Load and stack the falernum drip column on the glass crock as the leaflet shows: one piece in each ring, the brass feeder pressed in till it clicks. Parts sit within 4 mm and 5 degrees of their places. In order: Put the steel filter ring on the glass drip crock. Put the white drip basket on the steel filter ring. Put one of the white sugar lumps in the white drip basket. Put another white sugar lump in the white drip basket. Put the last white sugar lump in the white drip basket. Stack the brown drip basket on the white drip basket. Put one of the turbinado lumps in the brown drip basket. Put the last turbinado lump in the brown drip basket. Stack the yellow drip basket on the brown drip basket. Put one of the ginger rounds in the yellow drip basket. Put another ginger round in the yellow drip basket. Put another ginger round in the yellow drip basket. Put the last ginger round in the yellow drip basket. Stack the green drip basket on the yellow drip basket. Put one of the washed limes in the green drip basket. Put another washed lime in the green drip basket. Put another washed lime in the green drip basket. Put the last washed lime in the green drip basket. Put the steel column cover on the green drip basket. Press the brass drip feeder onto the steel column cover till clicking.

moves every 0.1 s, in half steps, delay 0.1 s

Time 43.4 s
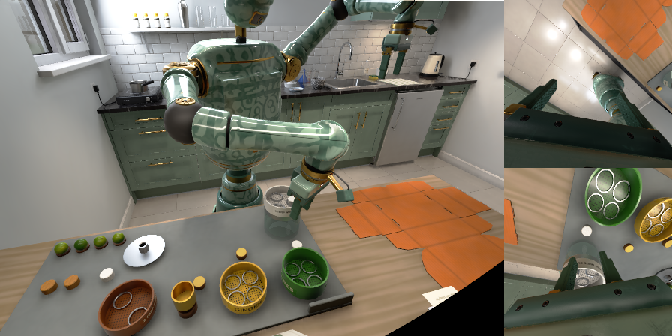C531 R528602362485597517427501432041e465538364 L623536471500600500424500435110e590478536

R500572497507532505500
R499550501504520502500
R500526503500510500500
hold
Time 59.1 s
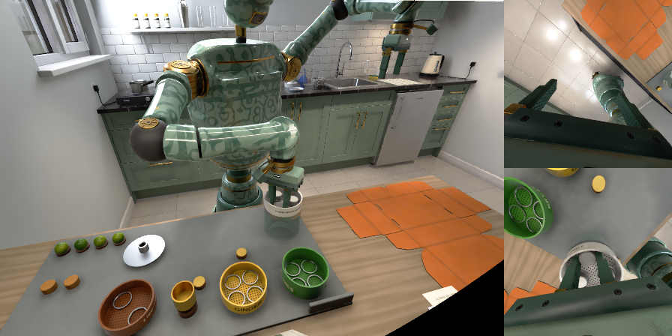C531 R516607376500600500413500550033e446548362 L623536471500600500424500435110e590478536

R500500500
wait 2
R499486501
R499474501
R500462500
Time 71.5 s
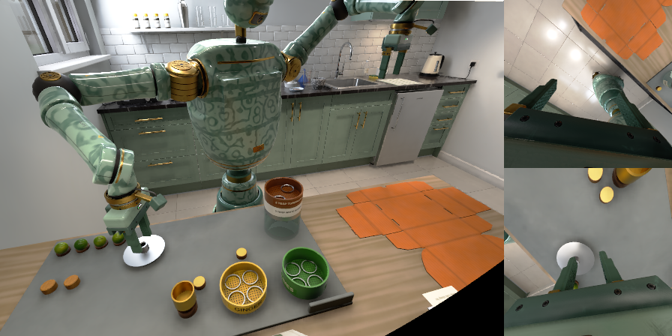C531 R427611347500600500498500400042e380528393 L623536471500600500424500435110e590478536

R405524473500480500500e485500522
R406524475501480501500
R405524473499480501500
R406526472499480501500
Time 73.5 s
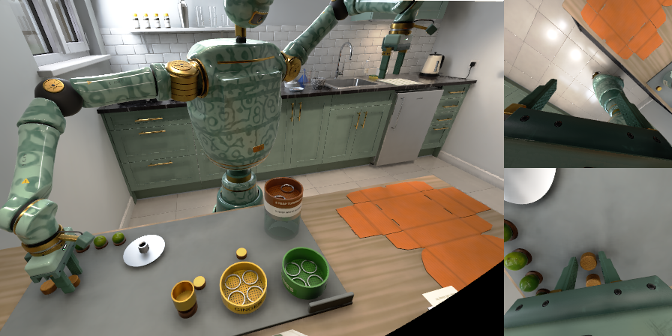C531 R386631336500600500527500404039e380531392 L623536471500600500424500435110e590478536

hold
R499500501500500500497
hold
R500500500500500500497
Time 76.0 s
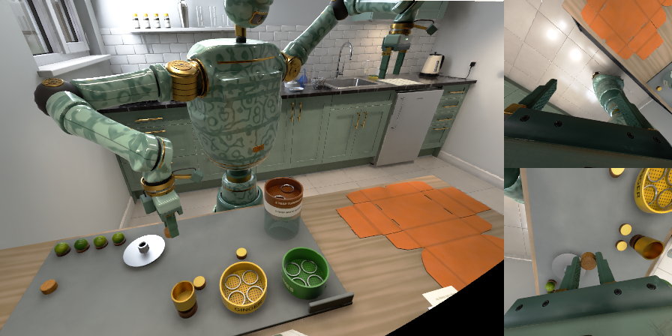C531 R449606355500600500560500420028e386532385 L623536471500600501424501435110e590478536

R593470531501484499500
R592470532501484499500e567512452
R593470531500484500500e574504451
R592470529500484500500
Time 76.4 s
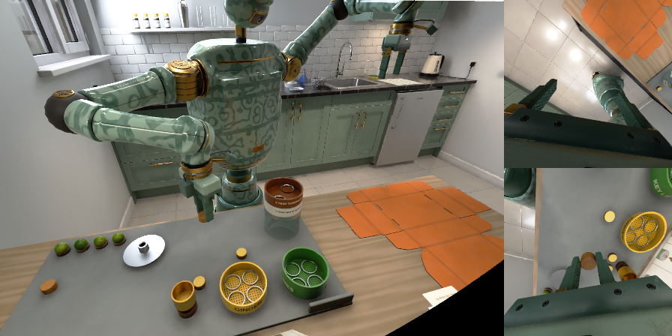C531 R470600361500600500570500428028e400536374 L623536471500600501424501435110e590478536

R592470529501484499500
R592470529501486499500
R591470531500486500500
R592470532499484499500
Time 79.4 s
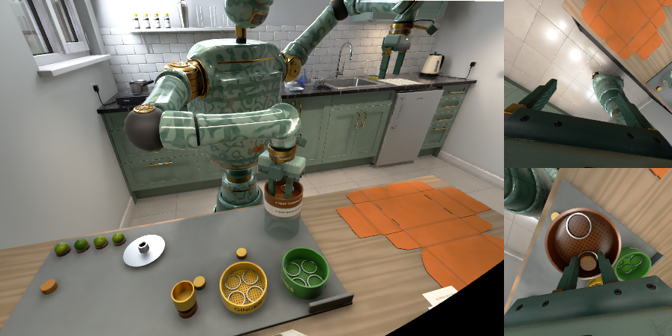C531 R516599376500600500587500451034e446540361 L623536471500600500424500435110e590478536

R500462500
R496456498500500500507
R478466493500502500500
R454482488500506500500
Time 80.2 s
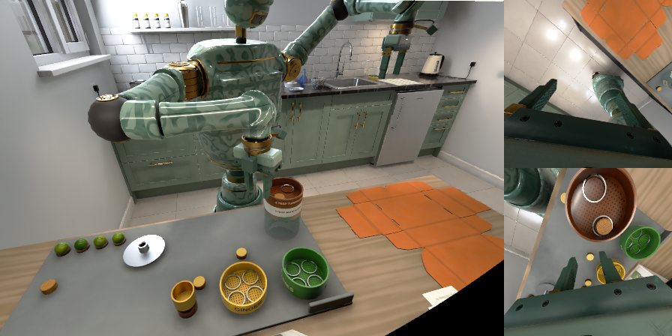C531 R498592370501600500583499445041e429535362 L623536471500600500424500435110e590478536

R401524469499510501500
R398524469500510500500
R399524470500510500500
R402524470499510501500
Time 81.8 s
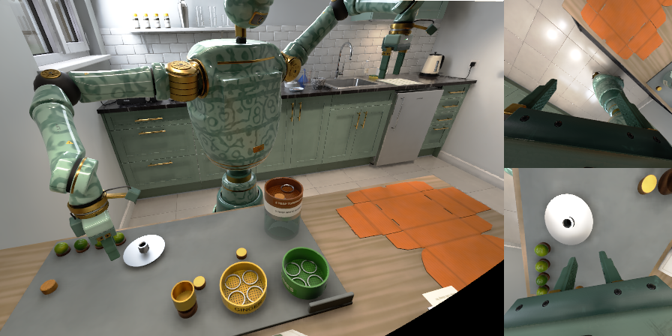C531 R409613343501600500562500422041e376527399 L623536471500600500424500435110e590478536

R402522470499510501500
R401524469500512500500
R401524469500510500500e506516489
R406522472499510501500
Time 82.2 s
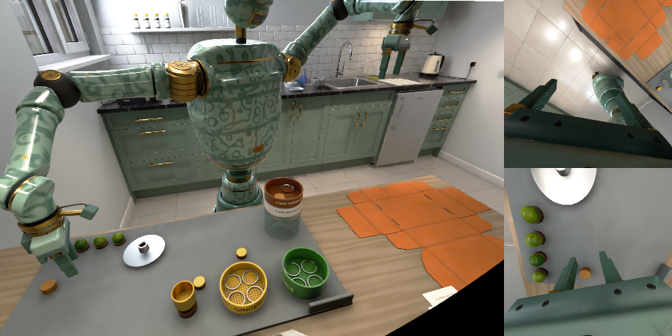C531 R387619337501600500555500417041e376528398 L623536471500600500424500435110e590478536

R427516477499508501500
R447510484500506503500
R473506492
hold
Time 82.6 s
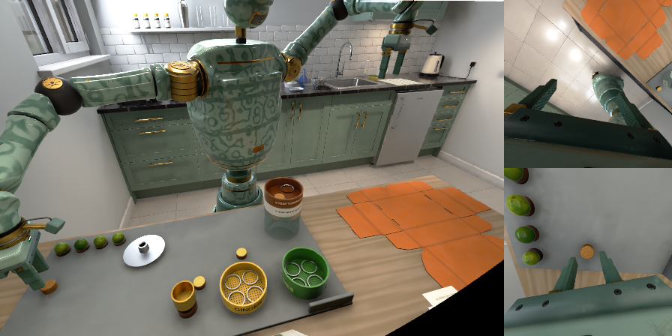C531 R372622332500600500551500414041e378531395 L623536471500600500424500435110e590478536

hold
R500498500
hold
hold
R501520501
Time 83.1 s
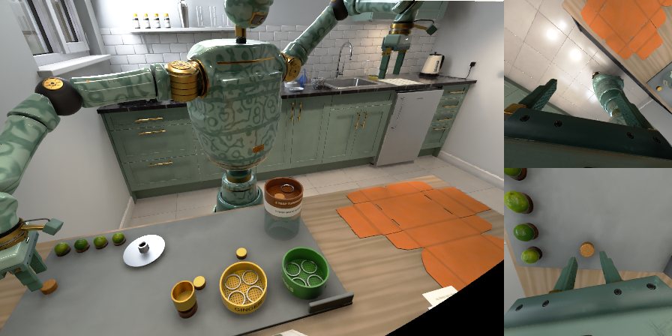C531 R372622332500600500551500414041e379531394 L623536471500600500424500435110e590478536

R501540501500500500497
R500540500
R500530500499500499497
R499516501
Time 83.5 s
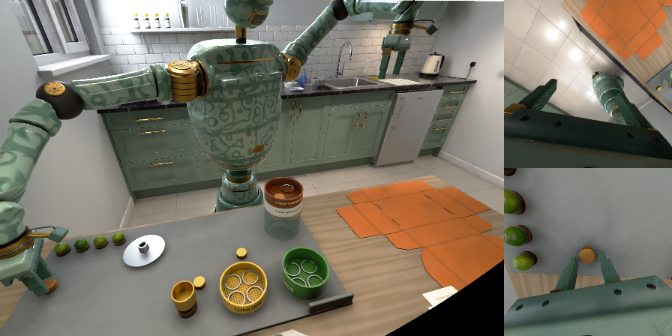C531 R372629332500600500551500414038e381533391 L623536471500600501424500435110e590478536

R499504501500500500497
hold
R500498500500500500497
hold
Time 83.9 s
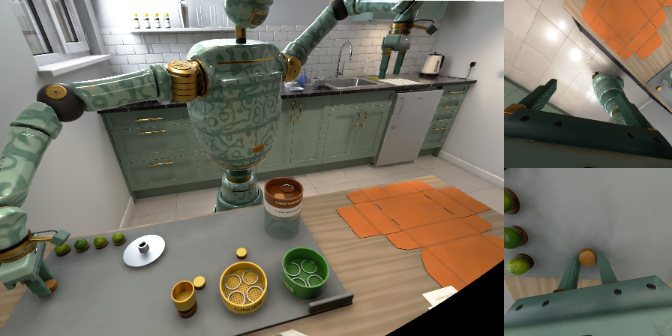C531 R372631332500600500551500414032e382534390 L623536471500600500424500435110e590478536

R499498501500500500497
hold
R500500500
hold
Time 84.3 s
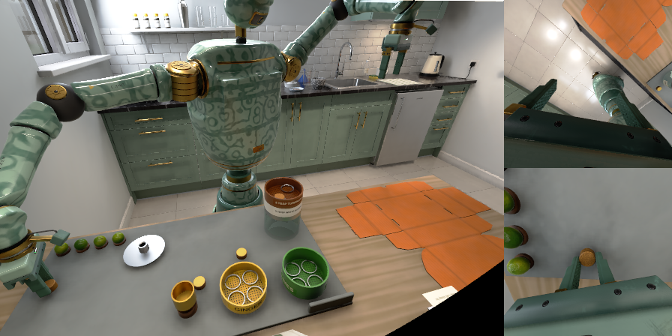C531 R372631332500600500551500414028e382534390 L623536471500600500424500435110e590478536

hold
hold
R506472503500498500500
R515446508500496500500
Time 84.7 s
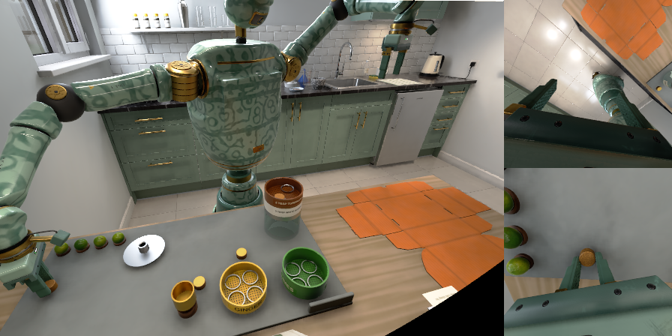C531 R372630332500600500551500414028e382534390 L623536471500600501424500435110e590478536

R537434517500496500500
R561436525500494500500e471478543
R579448530500490500500e477484537
R593464534500490500500e485490528
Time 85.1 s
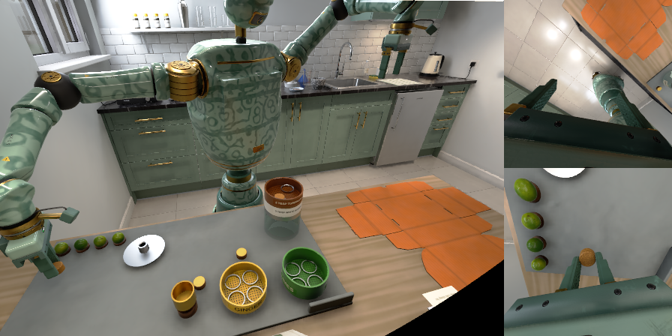C531 R382617336500600500555500416028e376528399 L623536471500600501424500435110e590478536

R598474535501492499500e492490515
R596478537501492499500e498492504
R597478538501490499500
R597478538501490499500
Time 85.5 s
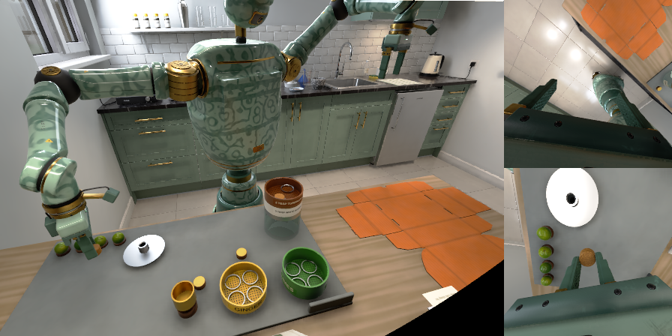C531 R403611344500600499561500421028e374526402 L623536471500600501424501435110e590478536

R597478538501492499500
R597478538501492499500
R596478537501490499500
R597478538501490499500
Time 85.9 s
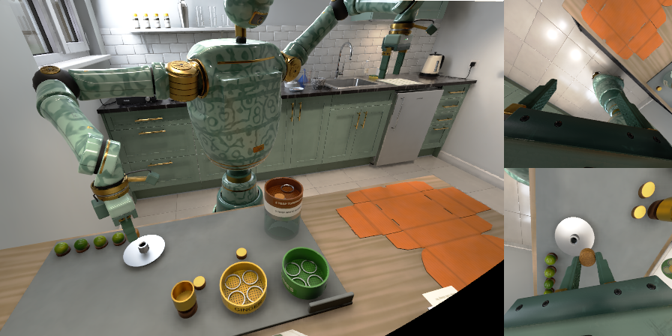C531 R425606352500600500566500425028e376526399 L623536471500600501424501435110e590478536

R596478537501490499500
R596478537500490500500
R596478537500492500500
R596478537501492499500
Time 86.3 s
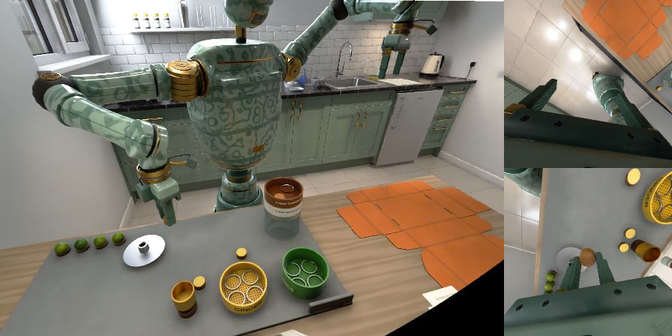C531 R446601359499600499571500430028e382529390 L623536471500600501424501435110e590478536

R596478537501490499500
R596478537501490499500e568520441
R596478537501492499500e575514442
R595476535499492499500
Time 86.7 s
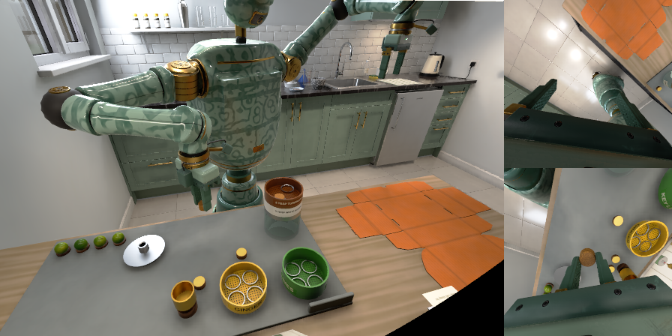C531 R468596367500600500576500435028e395534377 L623536471500600501424501435110e590478536

R595478538500490500500
R595478538501490499500
R596478537501490499500
R593478537500492500500
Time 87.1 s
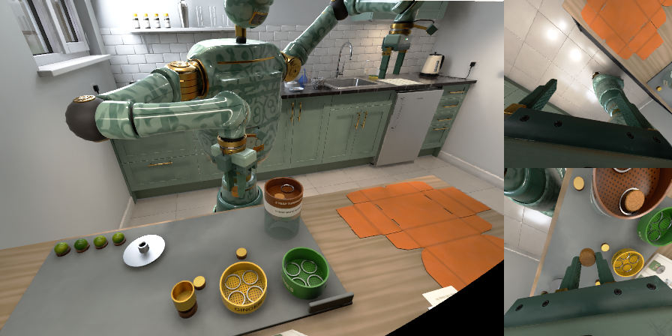C531 R489591375500600500581500441028e415536366 L623536471500600501424501435110e590478536

R595478538500492500500
R595478538500490497500
R593484537500490497500
R588494534501490499500
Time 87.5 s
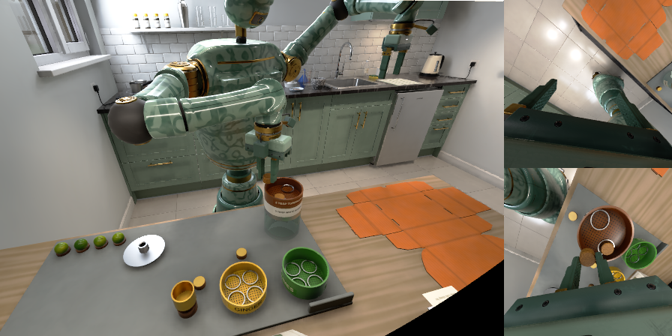C531 R510587383500600500585500447028e439536361 L623536471500600501424501435110e590478536

R564510525500492500500
R538520514499496499500
R514514506500498497500
R501506501
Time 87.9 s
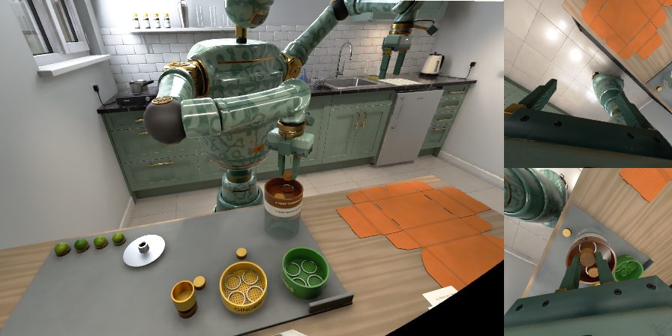C531 R523589388499600500587500451028e456537362 L623536471500600501424500435110e590478536

hold
hold
hold
R499516499
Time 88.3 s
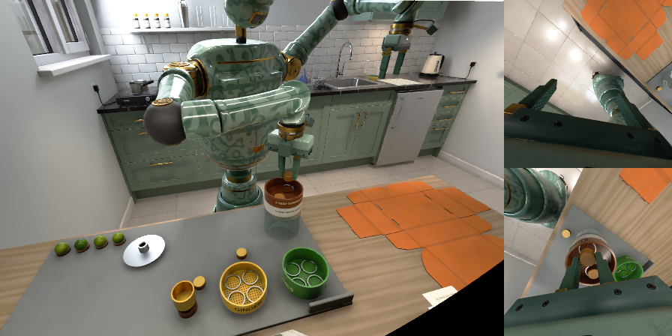C531 R523589387500600500587500451028e456538362 L623536471500600500424500435110e590478536

R499534499
R499536499
R500530500
R499524501
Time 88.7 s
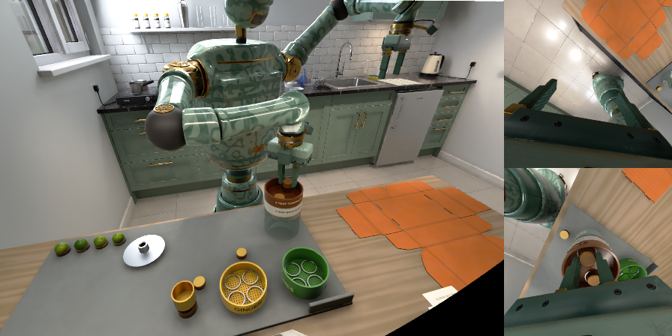C531 R523596387500600500587500451028e456541362 L623536471500600500424500435110e590478536

R499516501
R499508501
R499502501500500500506
hold
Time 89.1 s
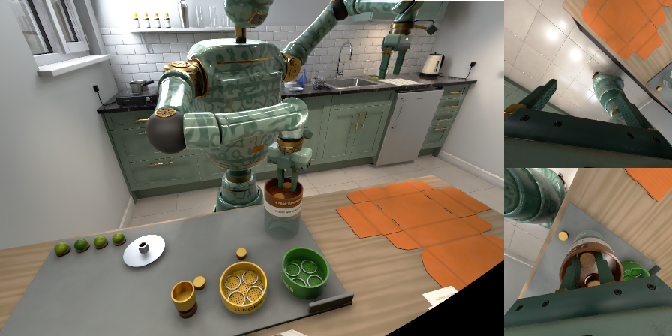C531 R523599387500600500587500451028e455543362 L623536471500600500424500435110e590478536

hold
R500500500
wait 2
R499486501
R499474501
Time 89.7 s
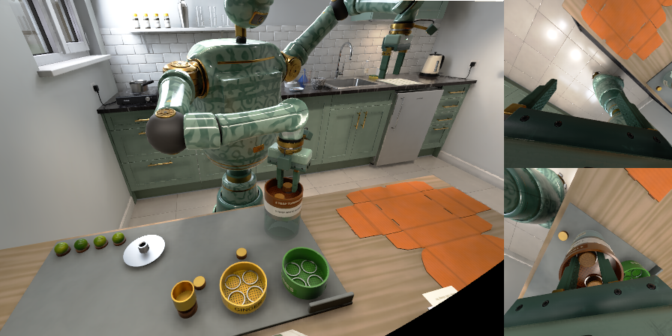C531 R523599387500600500587500451034e455543362 L623536471500600500424500435110e590478536

R500462500
R497454497500500500492
R492456483
R487466463
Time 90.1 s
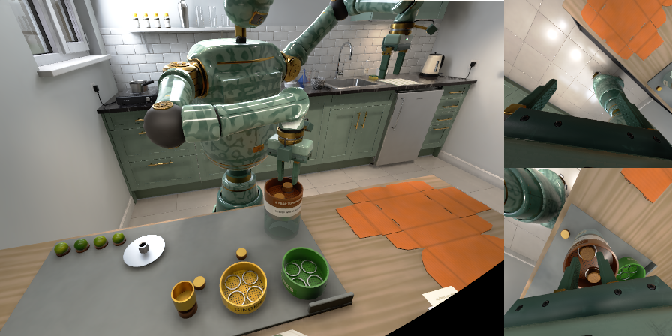C531 R523592387500600500587500451026e455538362 L623536471500600500424500435110e590478536

R480486437
R474504415
R471518410
R470524408
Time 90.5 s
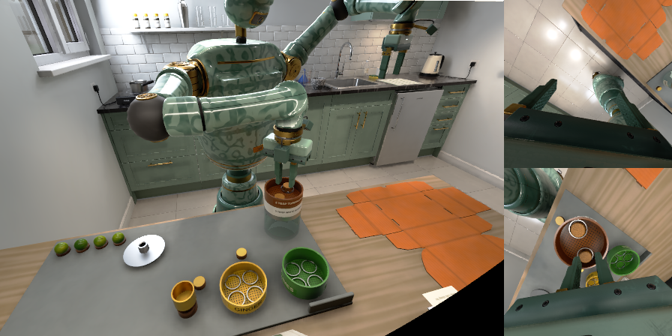C531 R519588374500600500587500451026e448535361 L623536471500600500424500435110e590478536

R470526408e467512500
R471528407
R473528408
R471528410
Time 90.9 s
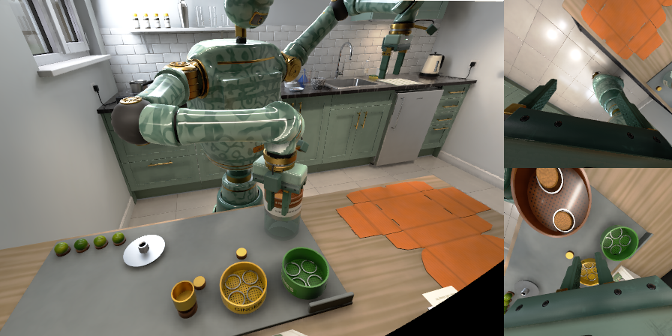C531 R512594353500600501587500451026e441537361 L623536471500600500424500435110e590478536

R471530412
R474536415
R476550424
R481562438
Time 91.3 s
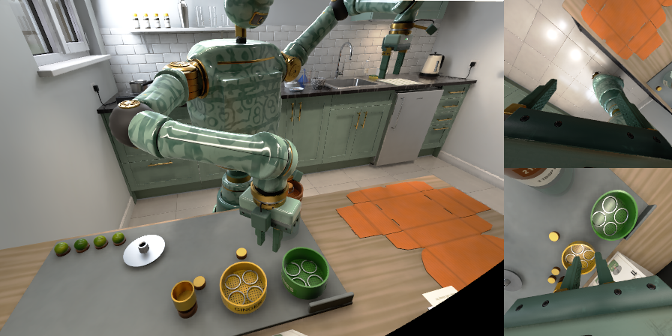C531 R506601333500600501587500451026e440538361 L623536471500600500424500435110e590478536

R488558460
R496546484
R500526497
hold
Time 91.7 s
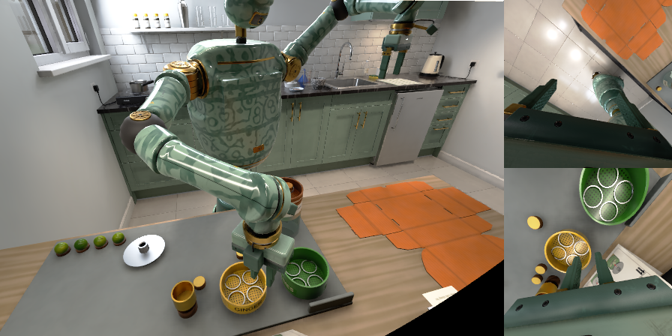C531 R503613324500600501587500451026e443544361 L623536471500600500424500435110e590478536

hold
hold
hold
R501518499
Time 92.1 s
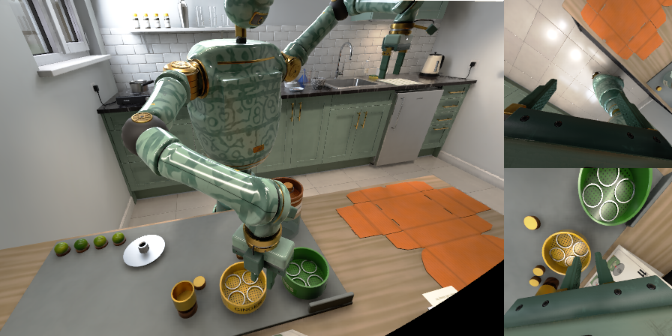C531 R503614324500600500587500451026e443545362 L623536471500600500424500435110e590478536

R501536499
R501546499
R500548497
R501538499
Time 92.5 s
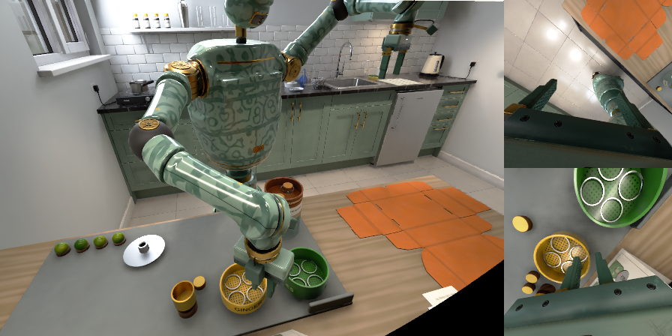C531 R503623323500600501587500451026e445548362 L623536471500600501424500435110e590478536

R500526500
R499512501
hold
R500498500
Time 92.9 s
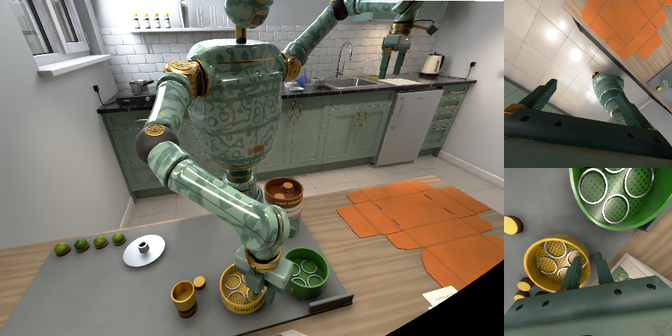C531 R503628323500600500587500451026e447551363 L623536471500600500424500435110e590478536

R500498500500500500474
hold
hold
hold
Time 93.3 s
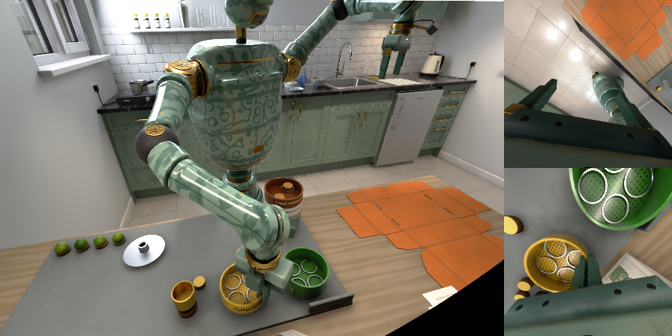C531 R503628323500600500587500451003e447551363 L623536471500600500424500435110e590478536

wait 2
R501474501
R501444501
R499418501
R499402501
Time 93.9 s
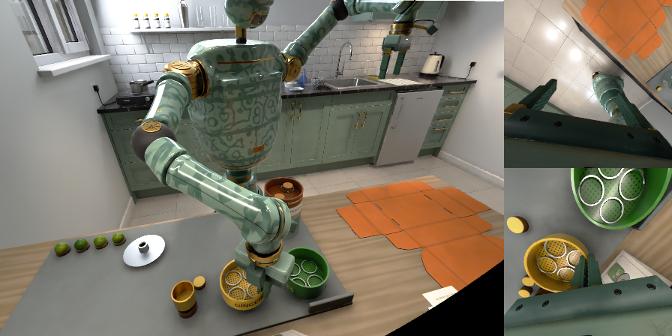C531 R504622323500600500587500451004e445548362 L623536471500600501424500435110e590478536

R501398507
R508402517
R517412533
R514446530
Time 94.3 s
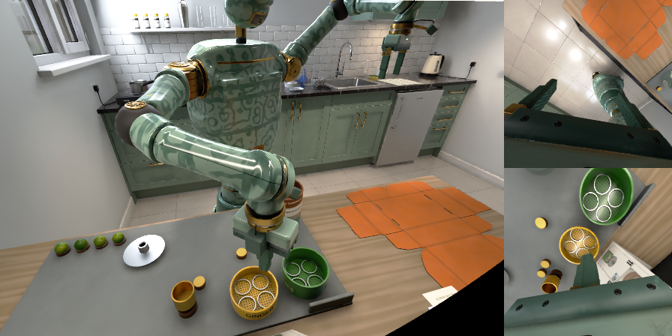C531 R504600325500600500587500451000e442537361 L623536471500600501424500435110e590478536

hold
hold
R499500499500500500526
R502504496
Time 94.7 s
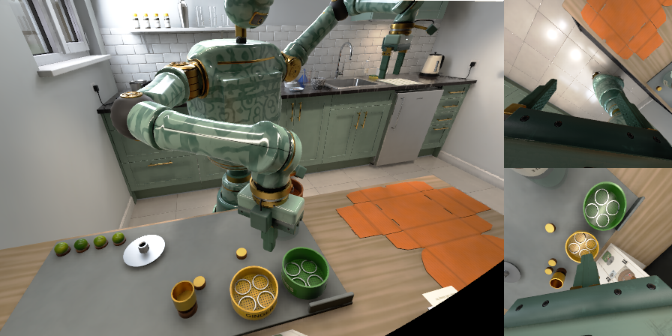C531 R506593329500600500587500451000e442534360 L623536471500600501424500435110e590478536

R505512493
R509534486
R509558478
R511572476
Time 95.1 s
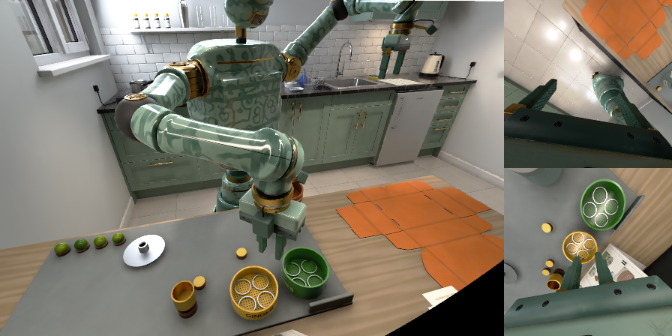C531 R507597327500600500587500451026e444536360 L623536471500600500424500435110e590478536

R512570478
R509556483
R505538490
R503518494
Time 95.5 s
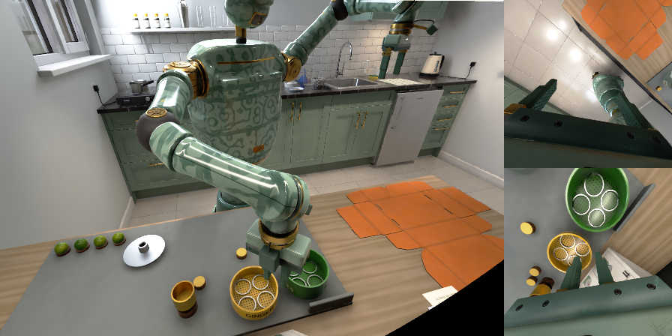C531 R510612322500600500587500451026e451543362 L623536471500600500424500435110e590478536

R500504497
hold
hold
hold
R497518497
